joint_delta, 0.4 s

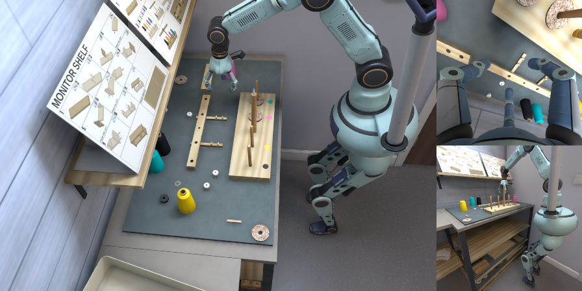R joints 4 25 90 1 57 -90, 525 -33 1023, 2 1 -100, 8 100 1, 73, tips 0 -45 146, 39 22 146, -39 22 147. Torso joints 283. Base. Camera 400 1064 2053, 9 -61 -79, -100 -6 -8

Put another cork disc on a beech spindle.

R526522483518453630501t500500500i500500500m500500500 B500500500
